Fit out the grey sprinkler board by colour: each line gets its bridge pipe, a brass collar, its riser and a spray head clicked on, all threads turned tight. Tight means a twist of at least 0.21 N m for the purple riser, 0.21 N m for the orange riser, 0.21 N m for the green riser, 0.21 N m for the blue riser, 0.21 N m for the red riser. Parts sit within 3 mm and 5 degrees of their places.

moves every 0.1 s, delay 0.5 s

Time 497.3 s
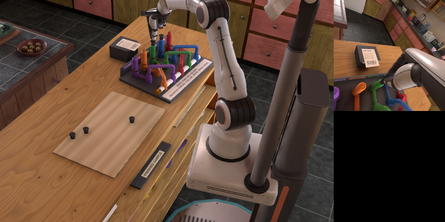C541 R496760700499600501467499594000t521558677i524575679m509561603r486557592l470556583e553663580

Rr500500501l501500501
hold
Ri500503501
hold
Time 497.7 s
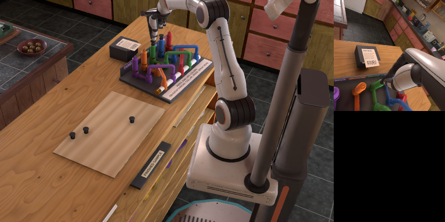C541 R496760700499600501467499594000t521554678i524572678m509561605r486557593l470556584e553663580

Rt501503499
Rt501504498i500500499r499500499l500500499
Ri500499499m500500499
Rt500505498i500498499m500500498r500500498l500500498
Rt500505499i500501500
R500494497t500503499i499504501
R499486494t500495500i498512502m500500501r500500501l500500501
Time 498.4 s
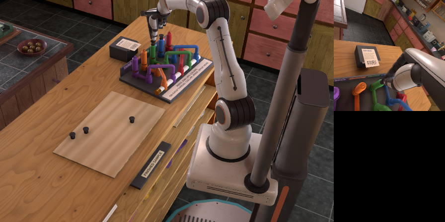C541 R496760700499600501467499594000t521556677i524574679m509561605r486557594l470556585e553663580

R494481484t500485499i497523502m500500502
R486486469t501481499i498525501r500500502l500500502
R480494458499499499500t500486500i498521500
R478501453t500494500i499507498
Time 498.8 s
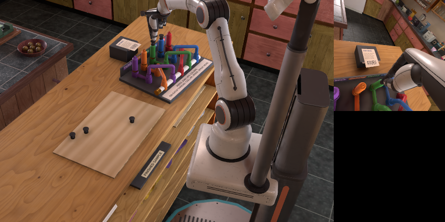C541 R496760700499600501467499594000t521554677i524572678m509561603r486557592l470556583e553662580

R478506452
R478509453
R477509452t500501500
R478510453498499500500
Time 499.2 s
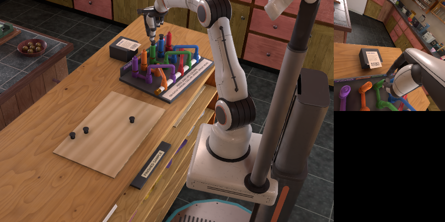C541 R490754688499600501466499594021t521537676i522597680m509562605r486557594l469556585e553656572

R478511453
R478511453
R478510453
R478510453499499499500
